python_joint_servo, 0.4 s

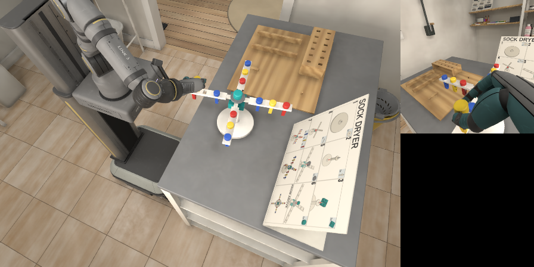R joints 29 9 4 115 -116 -71 125, 434 29 1105, -23 74 -64, 96 29 0, 10, tips 13 23 104, 13 54 106, 6 38 54. Torso joints 584. Base. Camera 707 -454 1717, -26 43 -87, 91 40 -7
arm.servo_j([0.503, 0.152, 0.072, 2.006, -2.020, -1.244, 2.186])
arm.gripper.move(0.010)
arm.move_thumb(0.013, 0.023, 0.104)
arm.move_index(0.013, 0.054, 0.106)
arm.move_middle(0.006, 0.038, 0.054)
torso.move(0.584)
base.move(0.000, 0.000, 0.000)

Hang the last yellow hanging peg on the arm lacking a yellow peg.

arm.servo_j([0.461, 0.197, 0.104, 2.007, -1.972, -1.163, 2.163])
arm.gripper.move(0.000)
arm.move_thumb(0.013, 0.028, 0.103)
arm.move_index(0.014, 0.047, 0.104)
arm.move_middle(0.006, 0.037, 0.054)
